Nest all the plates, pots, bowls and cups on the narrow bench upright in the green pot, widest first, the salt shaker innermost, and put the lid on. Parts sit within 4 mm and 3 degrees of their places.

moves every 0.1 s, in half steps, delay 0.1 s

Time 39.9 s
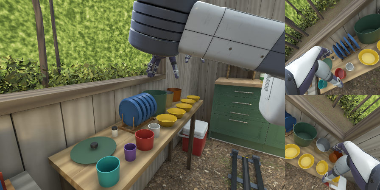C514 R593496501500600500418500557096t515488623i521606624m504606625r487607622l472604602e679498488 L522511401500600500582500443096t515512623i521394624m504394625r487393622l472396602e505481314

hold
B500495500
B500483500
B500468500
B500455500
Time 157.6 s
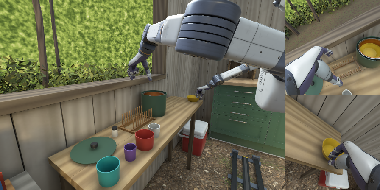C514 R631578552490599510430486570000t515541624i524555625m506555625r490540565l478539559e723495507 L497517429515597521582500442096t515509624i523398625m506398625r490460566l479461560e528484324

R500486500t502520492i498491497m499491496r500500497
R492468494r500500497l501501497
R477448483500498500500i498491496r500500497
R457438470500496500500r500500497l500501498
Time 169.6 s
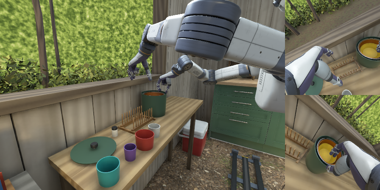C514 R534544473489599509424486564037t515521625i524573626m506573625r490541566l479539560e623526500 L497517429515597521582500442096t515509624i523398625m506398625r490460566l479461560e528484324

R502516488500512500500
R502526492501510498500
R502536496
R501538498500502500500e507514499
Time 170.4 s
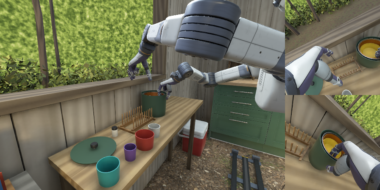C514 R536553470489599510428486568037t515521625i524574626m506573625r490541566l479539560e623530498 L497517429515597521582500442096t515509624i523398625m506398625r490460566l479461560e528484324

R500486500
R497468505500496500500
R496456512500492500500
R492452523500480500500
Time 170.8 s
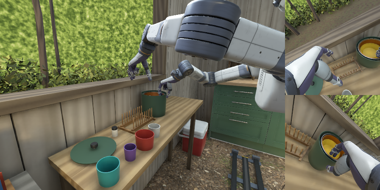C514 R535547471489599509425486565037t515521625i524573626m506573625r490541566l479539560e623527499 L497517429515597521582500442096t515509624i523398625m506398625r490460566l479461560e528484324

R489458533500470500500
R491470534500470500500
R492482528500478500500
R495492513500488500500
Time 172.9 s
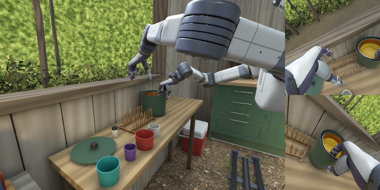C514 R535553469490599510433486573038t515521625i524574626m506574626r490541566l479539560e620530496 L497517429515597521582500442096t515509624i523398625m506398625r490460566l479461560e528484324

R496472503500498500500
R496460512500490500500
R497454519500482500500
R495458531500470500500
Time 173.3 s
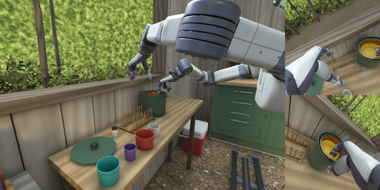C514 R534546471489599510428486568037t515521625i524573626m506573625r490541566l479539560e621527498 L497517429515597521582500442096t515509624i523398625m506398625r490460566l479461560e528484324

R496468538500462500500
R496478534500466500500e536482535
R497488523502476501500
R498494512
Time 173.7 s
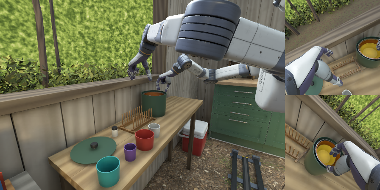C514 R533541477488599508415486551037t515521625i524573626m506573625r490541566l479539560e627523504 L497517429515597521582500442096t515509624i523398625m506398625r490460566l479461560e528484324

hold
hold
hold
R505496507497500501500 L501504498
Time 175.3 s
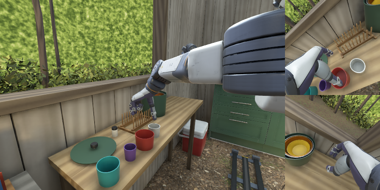C514 R560518519485597483418497557037t515521625i524573626m506573625r490541566l479539560e659515519 L500559392502600503582500443096t515509624i523398625m506398625r490460566l479461560e540498296

R534490552491502500500 L504548454494500503500
R518498530 L501526476496500503500
hold
R500500500500500500500
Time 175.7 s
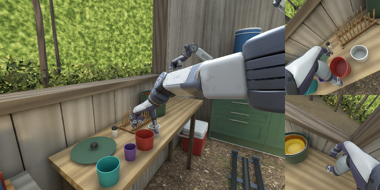C514 R565517526485597479418500557037t515521625i524573626m506573625r490541566l479539560e663514520 L501565386500600500582500443096t515509624i523398625m506398625r490460566l479461560e542500292

hold
hold
hold
L500508500
L500518500
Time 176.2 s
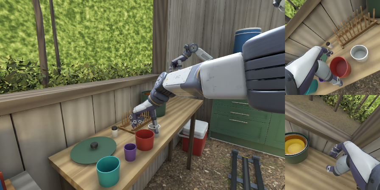C514 R565517525485597479418500557037t515521625i524573626m506573625r490541566l479539560e663514520 L501566386500600500582500443096t515509624i523398625m506398625r490460566l479461560e542500293

L500532500
L500542500t500494500i500505500m500504500
L500538500
L498526499t500495500i500504500m500505500
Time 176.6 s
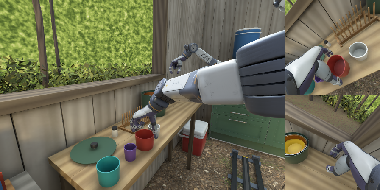C514 R565517525485597479418500557037t515521625i524573626m506573625r490541566l479539560e663514520 L501573386501600500582500443087t515504624i523402626m506401625r490460566l479461560e541501294

L498510499t500495500i500504500m500505500
Lt500494500i500504500m500505500
Lt500494500i500504500m500505500
Lt500500501i500499500m500505500
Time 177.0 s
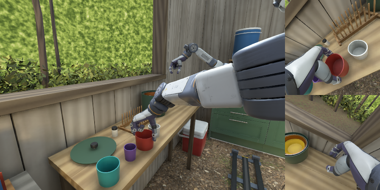C514 R565517525485597479418500557037t515521625i524573626m506573625r490541566l479539560e663514520 L501574386500600500582500443079t515500624i523405625m506406625r490460566l479461560e541502294

Lt500495501i500502500m500501500
Lt500488501i500504501m500503500r500499498l500499498
L500500500t501482500i500507501m500505500r500500497l501500497
L500494500i500508501m500507500r500500497l501499497
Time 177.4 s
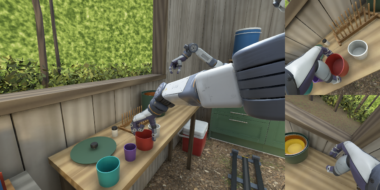C514 R565517525485597479418500557037t515521625i524573626m506573625r490541566l479539560e663514520 L501574386500600500582500443077t515497625i524405626m506406626r490460564l479461557e541502294

L500484500r500500497l501499497
L501460507t500487500i499509501m500508500r500500497
L504434518r500500497l500500498
L508416536500502500500r500500497l500500498
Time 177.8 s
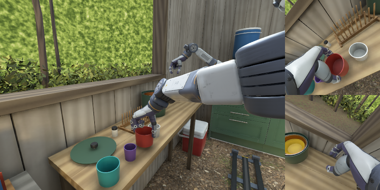C514 R565517525485597479418500557037t515521625i524573626m506573625r490541566l479539560e663514520 L501565388500600500582500443076t515497625i524406626m506407626r490460560l479460554e541500294

L511412556e477472535
L514418573500504500500t500486500r500499497l500499498e467468555
L517426584
L519440589
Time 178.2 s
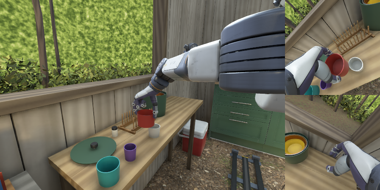C514 R565517525485597479418500557037t515521625i524573626m506573625r490541566l479539560e663514520 L503550401500600500581500441076t515497625i524406626m506407626r490459558l479459552e535495303

L519448596500502500500r499499499l500499499
L520458603
L522462609500504500500e470472604
L523466611r500499499e477470608
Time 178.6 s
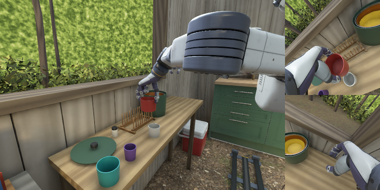C514 R565517525485597479418500557037t515521625i524573626m506573625r490541566l479539560e663514520 L507541421501600500580500440076t515497625i524406626m506407626r490458557l478458551e528490322

L524466610e485470610
L524466610500502500500
L522464609
L523466611502504501500
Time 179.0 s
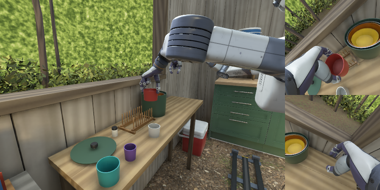C514 R565517525485597479418500557037t515521625i524573626m506573625r490541566l479539560e663514520 L512534444501600500579499439076t515497625i524406626m506407626r490458556l478458551e526485345

L524468610
L524470610e521480606
L522474609500502500500e528482605
L521488606500504500500e533492601
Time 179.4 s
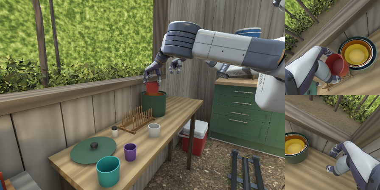C514 R565517525485597479418500557037t515521625i524573626m506573625r490541566l479539560e663514520 L516527469501600500578499437076t515497625i524406626m506407626r490458556l478458551e529481367

L522508600
L518520582501502503500
L510520557
L506514532
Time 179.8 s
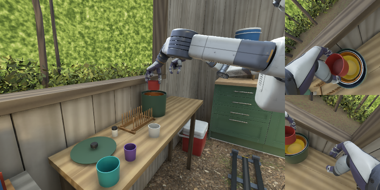C514 R565517526485597479418500557037t515521625i524573626m506573625r490541566l479539560e663514520 L519530484500600499577500436076t515497625i524406626m506407626r490458556l478458551e535483384

hold
L500502500
hold
hold
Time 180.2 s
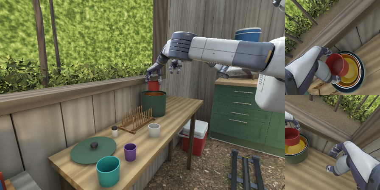C514 R565517525485597479418500557037t515521625i524573626m506573625r490541566l479539560e663514520 L519531485500600500577500436076t515497625i524406626m506407626r490458556l478458551e536484385

L500506500
L500514500
L498528499
L498540499
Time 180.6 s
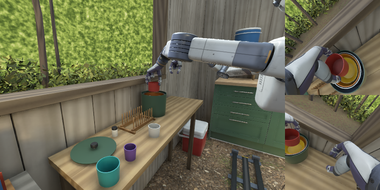C514 R565517525485597479418500557037t515521625i524573626m506573625r490541566l479539560e663514520 L519534485500600500577500436076t515497625i524406626m506407626r490458556l478458551e536486385

L499552497
L500556500e497522501
L500558500e498520499
L500556500
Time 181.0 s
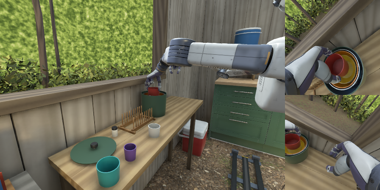C514 R565517525485597479418500557037t515521625i524573626m506573625r490541566l479539560e663514520 L519545485500600500577500436076t515497625i524406626m506407626r490458556l478458551e535490385

L501548498
L500538500t501489500i500505500m500505499
L500522500t500496500i500502500m500502500
L502512501t500501500i500499500m500499500
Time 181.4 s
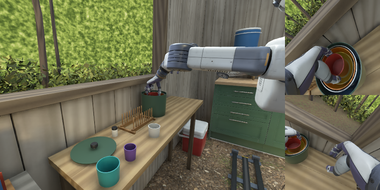C514 R565517525485597479418500557037t515521625i524573626m506573625r490541566l479539560e663514520 L519553485500600500577500436077t515498624i524405625m506407625r490458556l478458551e535495386

Lt500503500i500497500m500497500
L500498500t500505500i500496500m500495500
L498480499t500507500i500494500m500494500r500500503l501502503
L500464500t500505500i500498500m500496500r500501504l500501503
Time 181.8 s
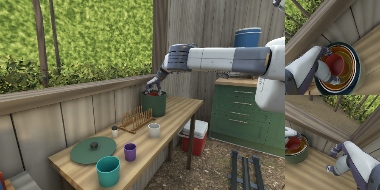C514 R565517525485597479418500557037t515521625i524573626m506573625r490541566l479539560e663514520 L519552485500600500577500436088t515504624i524400625m506402626r490458557l478459552e535494386

L500464500r500500505l500502505
L500474500r500500504l500501503
L500486500r500500503l500500503
Lr500500502l500500502
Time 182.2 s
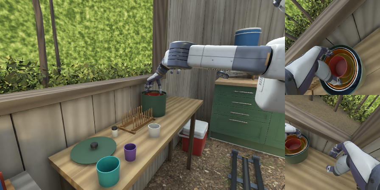C514 R565517525485597479418500557037t515521625i524573626m506573625r490541566l479539560e663514520 L519547485500600500577500436091t515507624i524401625m506400626r490458562l478460557e535492385

Lr500500502
Ll501500501
Lr500501501l501500501
L497498492t500497501i500501500m500501500r500502502l501501501
L492496477t500492502i500503501m500503500r500501500l500501500
L482492452501498498500t500498500i500501500m500501500r500501501l500500501e478490457
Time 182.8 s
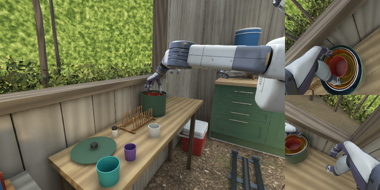C514 R565517526485597479418500557037t515521625i524573626m506573625r490541566l479539560e663514520 L519546484500600500577500436089t515505625i524401626m506400626r490460565l479461559e534492383

L472488424501496498500t500494501i500503501m500502500r500500499l500500499e468484427
L465490403500494500500t500490501i500505501m500505500r500500497l501500497e465484407
L462496392500494500500t500501499i500501499m500502500r500500501l500500501e467494399
L461506389498494499500t500502500i500499500m500501500r500500501l500500501e473500393
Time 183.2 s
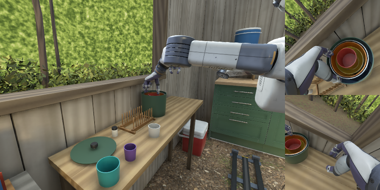C514 R565517525485597479418500557037t515521625i524573626m506573625r490541566l479539560e663514520 L514544468500600500579500438076t515496626i524406627m506405625r490460564l479461557e527489366

L460516391498494499500t500507498i500498499m500499500r500500502l500500502e480506397
L460520391498494499500e486510393
L461522389500494500500e492512394
L461522389500494500500e500510394
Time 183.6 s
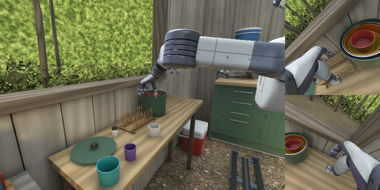C514 R565517526485597479418500557037t515521625i524573626m506573625r490541566l479539560e663514520 L505548442500600500582500442083t515502624i524404626m506404626r490460566l479461560e525491344

L461524389e507510397
L461522389498496499500e513512398
L461522389498494499500e519510399
L460522391500494500500
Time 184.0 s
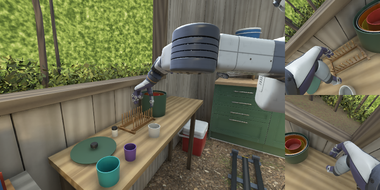C514 R565517525485597479418500557037t515521625i524573626m506573625r490541566l479539560e663514520 L497553419500600500584500445084t515503624i524404625m506404626r490460566l479461560e527493323

L461524389500494500500
L459522388500494500500
L461520389500494500500
L459520388498494499500
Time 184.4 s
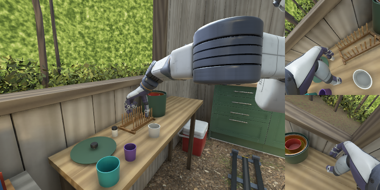C514 R565517525485597479418500557037t515521625i524573626m506573625r490541566l479539560e663514520 L490557396500600500586500449084t515503624i524404625m506404626r490460566l479461560e535497304

L461520389498494499500
L459518388500494500500
L459516388500494500500
L459516388500494500500
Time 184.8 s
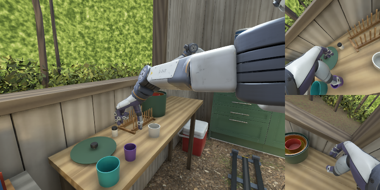C514 R565517525485597479418500557037t515521625i524573626m506573625r490541566l479539560e663514520 L482561373500600500588500452084t515503624i524404625m506404626r490460566l479461560e544499290

L461514389500494500500
L462512392500494500500
L463512395500494500500
L468510411500494500500
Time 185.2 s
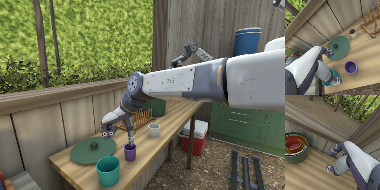C514 R565517525485597479418500557037t515521625i524573626m506573625r490541566l479539560e663514520 L474564351500600500590500456084t515503624i524404625m506404626r490460566l479461560e553500282

L477508436
L486504466
L494502486
hold
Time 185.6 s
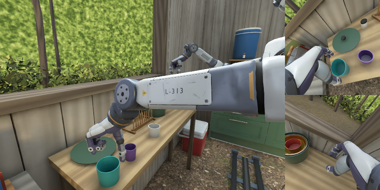C514 R565517525485597479418500557037t515521625i524573626m506573625r490541566l479539560e663514520 L471565342500600500590500457084t515503624i524404625m506404626r490460566l479461560e555500279

hold
hold
L501508503
L501518503
L501532503500498500500
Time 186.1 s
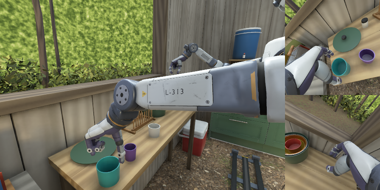C514 R565517525485597479418500557037t515521625i524573626m506573625r490541566l479539560e663514520 L471566342500600500590500457084t515503624i524404625m506404626r490460566l479461560e555500280

L499542502t500493500i500505500m500505500
L498536504
L499524502499500502500t500494500i500505500m500505500
L500512500t500494500i500505500m500505500
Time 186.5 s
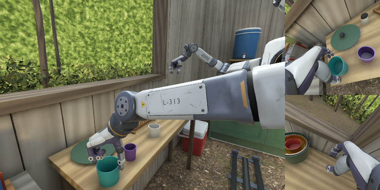C514 R565517525485597479418500557037t515521625i524573626m506573625r490541566l479539560e663514520 L471573342500600500591500458073t515497624i524409625m506409626r490460566l479461560e554501281

L502504501t500494500i500505500m500505500
Lt500494500i500505500m500505500
Lt500496500i500501500m500501499
Lt501491500i500503500m500503499r500500498l500500498
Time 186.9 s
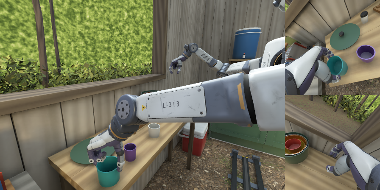C514 R565517525485597479418500557037t515521625i524573626m506573625r490541566l479539560e663514520 L471574342500600500591500458067t515494624i524412625m506412626r490460566l479461560e553501281

Lt501485500i499506500m500506499r500500497l501500497
Lt501484499i499507500r500500497
L500494500i499509500m500508499r500500497l501499497
L500484500r500500497
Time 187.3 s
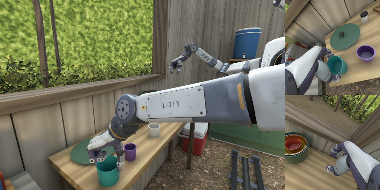C514 R565517525485597479418500557037t515521625i524573626m506573625r490541566l479539560e663514520 L471573343500600500591500458065t515492624i524412625m506412625r490460562l479461556e554501281

L503466508r500500497l500500498
L508444523t500485499r500500497l500500498
L516430547500502500500
L526430570500506500500r500499498l500499498
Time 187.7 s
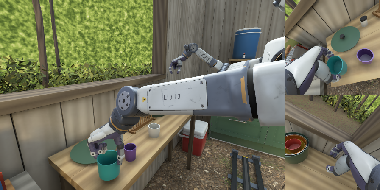C514 R565517525485597479418500557037t515521625i524573626m506573625r490541566l479539560e663514520 L473563347500600500591500458065t515492624i524412625m506412625r490460559l479460553e554500280

L530432586500506500500
L531434591498506499500
L530434593500506500500r499499499l500499499
L531436591501506498500
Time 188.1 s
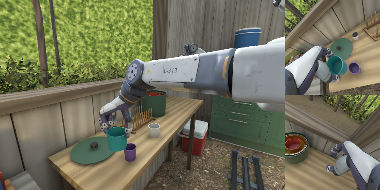C514 R565517525485597479418500557037t515521625i524573626m506573625r490541566l479539560e663514520 L479550365499600499589500454065t515492624i524412625m506412625r490459557l478459552e548499286

L533440592501504498500
Re500500500 L534444595500506500500r500499499e459478553
L535450597500506500500
L535456600500506500500
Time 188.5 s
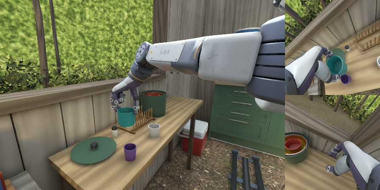C514 R565517525485597479418500557037t515521625i524573626m506573625r490541566l479539560e663514520 L484539382499600500587500451065t515492624i524412625m506412625r490458557l478459552e540495296

L537466601500506500500
L536470603500506500500
L535476605e463478582
L536480607500504500500e467476589
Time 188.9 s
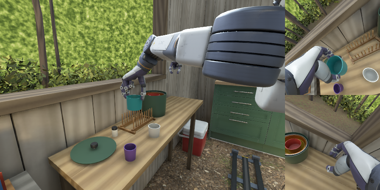C514 R565517525485597479418500557037t515521625i524573626m506573625r490541566l479539560e663514520 L491532403500600500585500447065t515492624i524412625m506412625r490458556l478459551e532492311

L538484608500506500500e471480593
R500500500 L540484609500506500500e476484598
L538484608500506500500e482484599
L538488608502506501500e488484600
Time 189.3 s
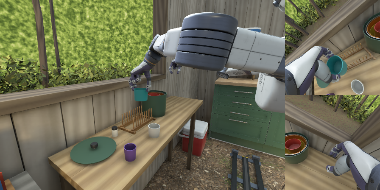C514 R565517525485597479418500557037t515521625i524573626m506573625r490541566l479539560e663514520 L500529428500600499583500444065t515492624i524412625m506412625r490458556l478459551e526488331

L538492608502506501500e494486601
L538498608500506500500
L537502605500506500500
L539506606
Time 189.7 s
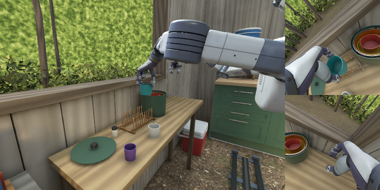C514 R565517525485597479418500557037t515521625i524573626m506573625r490541566l479539560e663514520 L506528447500600499581500441065t515492624i524412625m506412625r490458556l478459551e526486352

L538510608502504501500e518498602
L540514609502506501500e525500603
L537514605502506501500e530502597
L535516600500506500500
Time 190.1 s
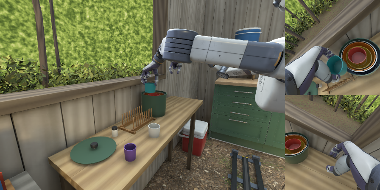C514 R565517525485597479418500557037t515521625i524573626m506573625r490541566l479539560e663514520 L514530472500600500578500438065t515492624i524412625m506412625r490458556l478459551e530486373

L530514584
L521508559502502501500
L512504533502502501500
hold
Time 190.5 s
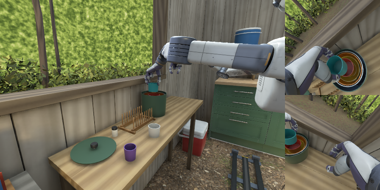C514 R565517526485597479418500557037t515521625i524573626m506573625r490541566l479539560e663514520 L519532485500600499577500436065t515492624i524412625m506412625r490458556l478459551e536488386

hold
hold
hold
L500504500
